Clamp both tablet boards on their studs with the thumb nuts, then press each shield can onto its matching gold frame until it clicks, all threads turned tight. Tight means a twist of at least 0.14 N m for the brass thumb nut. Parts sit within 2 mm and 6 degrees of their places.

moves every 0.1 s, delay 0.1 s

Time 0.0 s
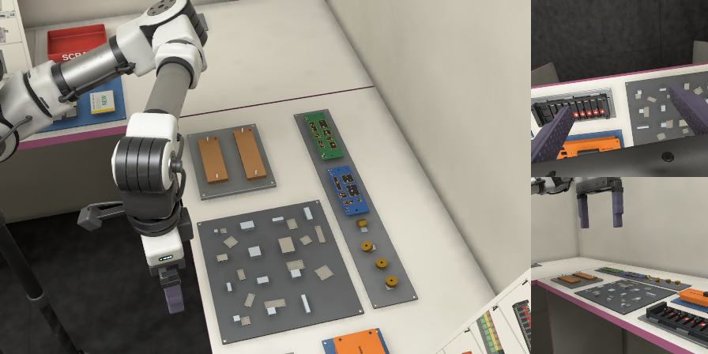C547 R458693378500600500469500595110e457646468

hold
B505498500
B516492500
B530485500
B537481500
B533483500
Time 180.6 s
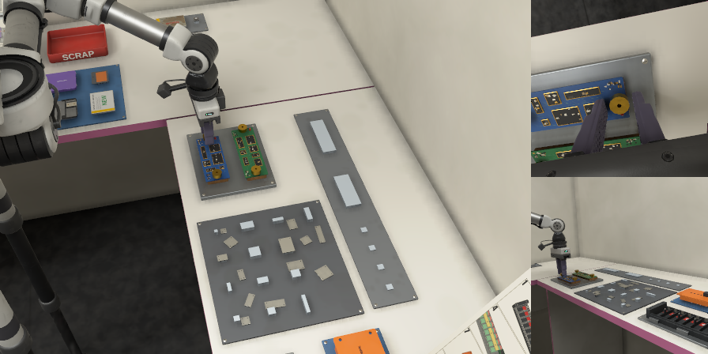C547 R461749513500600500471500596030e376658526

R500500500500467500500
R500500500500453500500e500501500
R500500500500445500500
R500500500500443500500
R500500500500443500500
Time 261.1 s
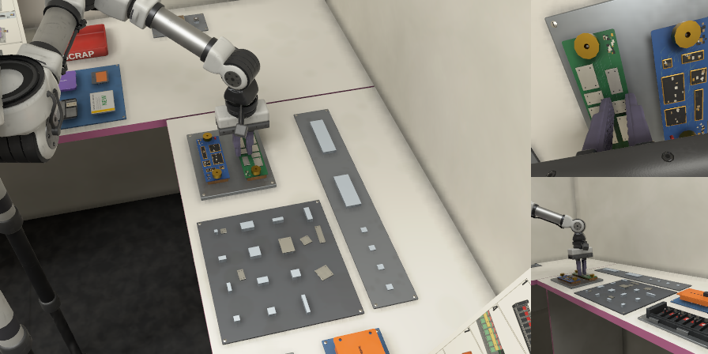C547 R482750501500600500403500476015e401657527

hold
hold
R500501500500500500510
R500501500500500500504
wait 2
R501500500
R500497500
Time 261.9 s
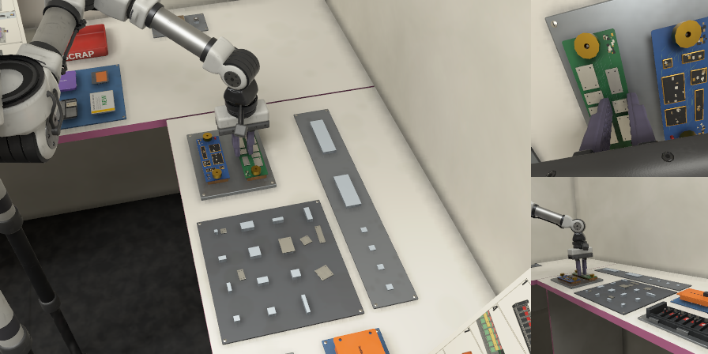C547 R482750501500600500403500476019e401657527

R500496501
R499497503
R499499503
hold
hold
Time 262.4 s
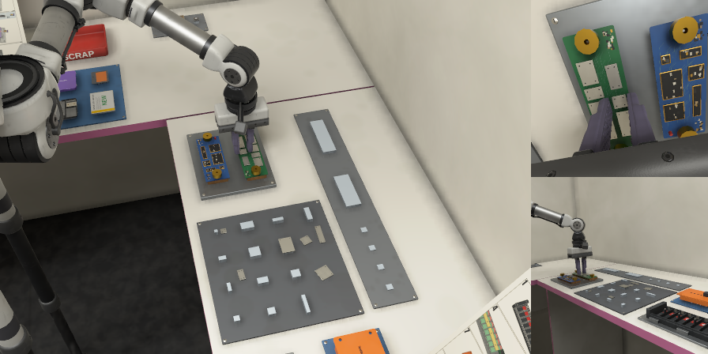C547 R482749502500600500403500476019e401657527

hold
R500501500500500500481
hold
R500500500
hold
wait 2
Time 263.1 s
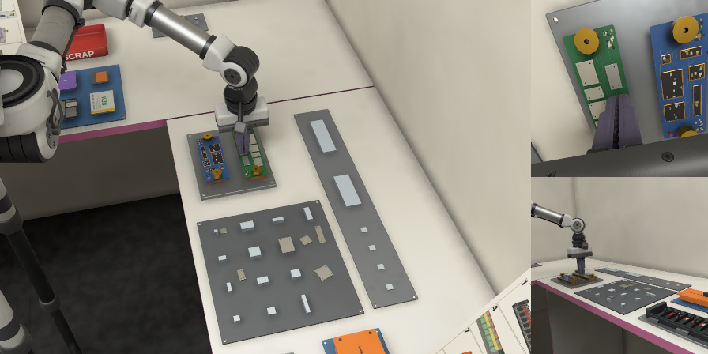C547 R482749502500600500403500476000e401657527

R500501500
R500503500
R500505500
R500507500
R500509500
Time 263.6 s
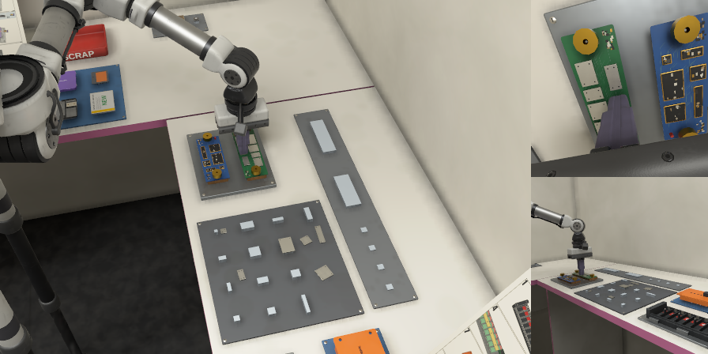C547 R482750502500600500403500476000e401657527

R500512500
R500512500
hold
R500508500
R500501500
R500491500
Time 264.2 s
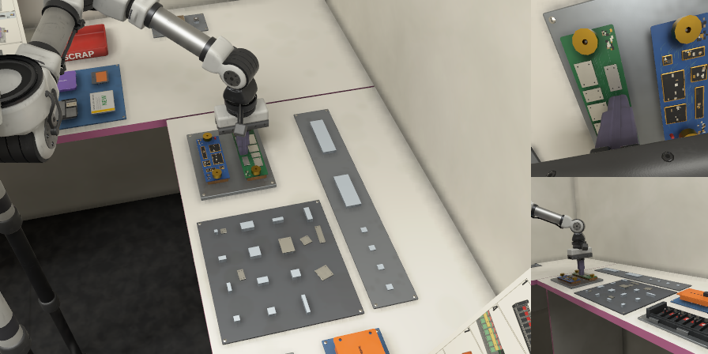C547 R482750502501600500403501476000e401658527

R500481500
R500480500
hold
R500498501
hold
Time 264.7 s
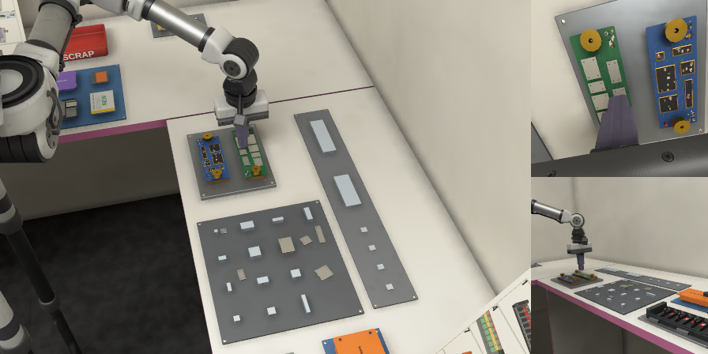C547 R482744502500600500403500476000e400654526

hold
R507500488500498500524
R515501474500496500500
R522501460500495500500
R526500453500494500500
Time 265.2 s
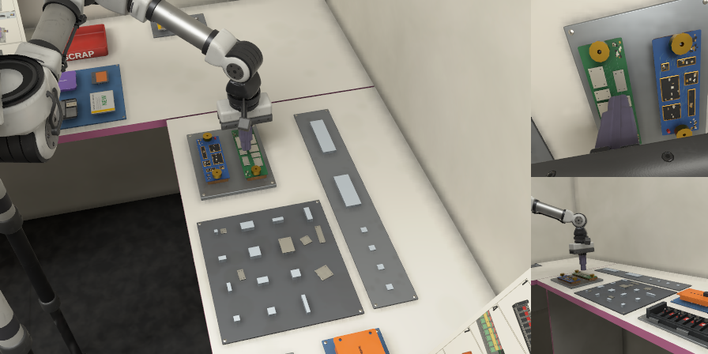C547 R486744495500600500404500473008e408654525

R528500450500493500500
R528500450500493500500
R528500450500493500500
R528500449500493500500
R528501449500493500500
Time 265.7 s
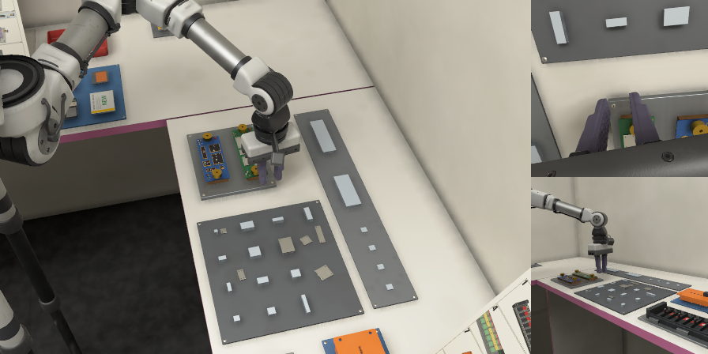C547 R500744469500600500408500461024e432655517

R528501450500493500500
R527502451500493499500
R525505454500493499500
R518513467
R510519483499498500500
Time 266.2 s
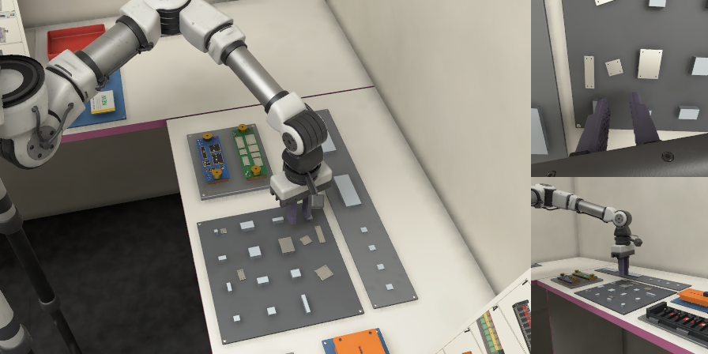C547 R514746444500600501414500450024e453659503

R503515495
R501506499
hold
hold
R499505500
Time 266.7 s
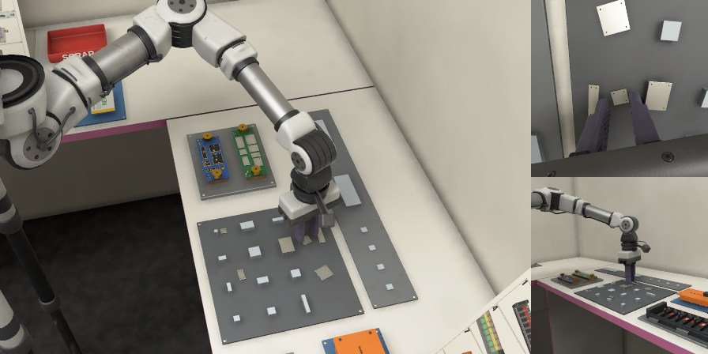C547 R515751441500600500414500449024e455662502

R499509500
R500509500
R501506500
R500504500
R500503500
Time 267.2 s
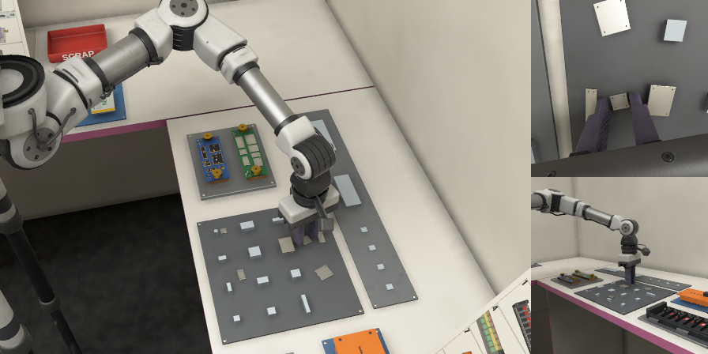C547 R515754441500600500414500449024e455664502

hold
hold
hold
R500500500500500500476
hold
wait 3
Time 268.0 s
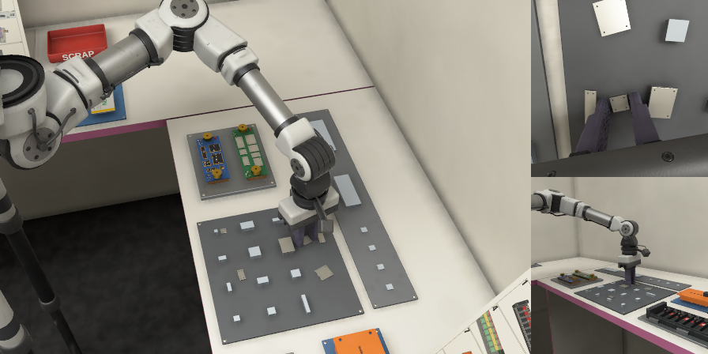C547 R515755441500600500414500449019e455664502

hold
R500497500
R500493500
R497484502
R493474506
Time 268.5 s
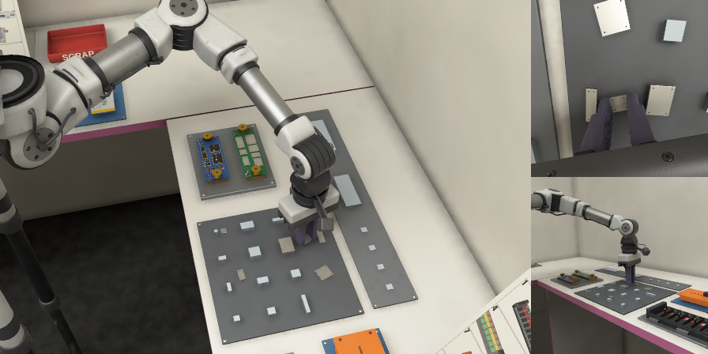C547 R515752442500600500414500449018e455662503

R484474515500502500500
R473484526500505500500e469490524
R465495534500506500500e461493528
R462499537500506500500e457493527
R462500537500506501500
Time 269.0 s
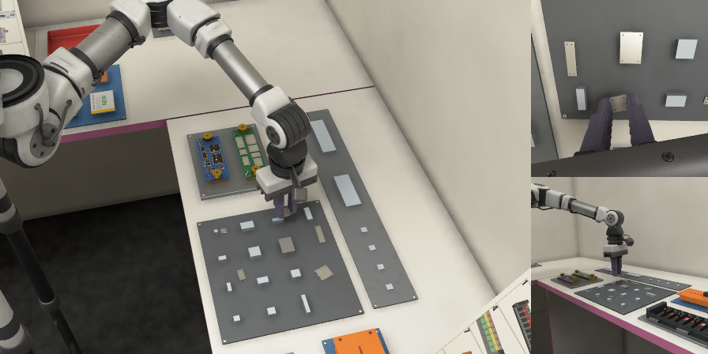C547 R501744455501600500410501456018e438656514

R462500536500506501500
R462501536500506501500
R462500537500506500500
R462500537500506500500
R462500536500506501500
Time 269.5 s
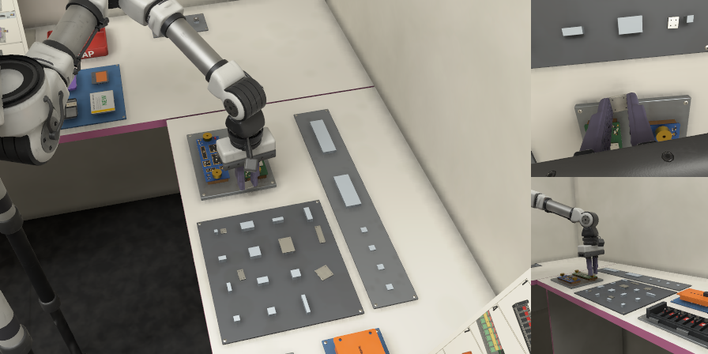C547 R481744475501600500406501466018e412652524

R463500536500506501500
R463500536500506500500
R466503532500505500500
R473507526500504501500
R483511516500503501500
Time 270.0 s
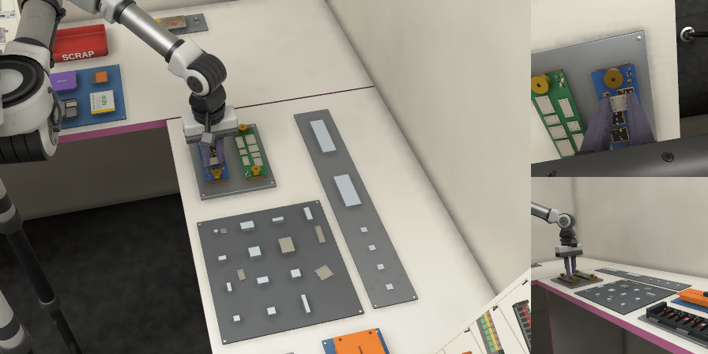C547 R463745492500600500403500475018e387650525

R493512507
R498509501
R500504500501500500500
hold
hold
